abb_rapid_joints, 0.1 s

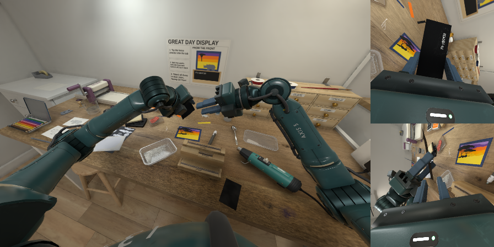R joints 57 19 -38 102 -102 72 48, 495 43 222, 21 85 -48, 33 -53 -78, 25. L joints 61 36 -48 119 -142 87 99, 541 114 192, 76 -21 -62, 31 -71 63, 60. Torso joints 267. Base. Camera 114 19 448, 77 17 -61, 22 -98 0
T_ROB_R: MoveAbsJ [57.1,19.2,-37.5,102.1,-102.3,72.1,47.9], vmax, fine, tool0;
T_ROB_R: g_MoveTo 25.0;
T_ROB_L: MoveAbsJ [61.2,35.7,-48.5,119.4,-142.0,87.0,99.0], vmax, fine, tool0;
T_ROB_L: g_MoveTo 59.6;
Set_torso [267.0];
Set_base [0.0,0.0,0.0];

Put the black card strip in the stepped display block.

T_ROB_R: MoveAbsJ [56.8,17.6,-38.9,100.4,-103.9,70.5,47.0], vmax, fine, tool0;
T_ROB_L: g_MoveTo 57.2;
